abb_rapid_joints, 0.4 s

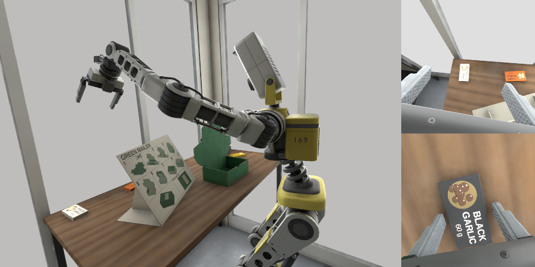R joints 88 45 -108 57 -73 71 -71, 553 -360 22, 2 12 -99, 98 -18 0, 73. L joints 122 45 -85 51 -99 86 -11, 610 420 459, 66 8 -75, -19 -95 -26, 110. Torso joints 371. Base. Camera -96 861 438, 50 -85 -17, -87 -49 -7
T_ROB_R: MoveAbsJ [87.9,44.9,-108.0,57.2,-73.4,70.7,-71.1], vmax, fine, tool0;
T_ROB_R: g_MoveTo 73.1;
T_ROB_L: MoveAbsJ [122.0,44.6,-84.5,51.3,-99.1,85.8,-11.4], vmax, fine, tool0;
T_ROB_L: g_MoveTo 110.0;
Set_torso [371.4];
Set_base [0.0,0.0,0.0];

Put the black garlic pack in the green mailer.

T_ROB_R: MoveAbsJ [87.6,45.2,-108.0,57.6,-73.5,69.9,-71.1], vmax, fine, tool0;
Set_base [-0.2,0.0,0.0];
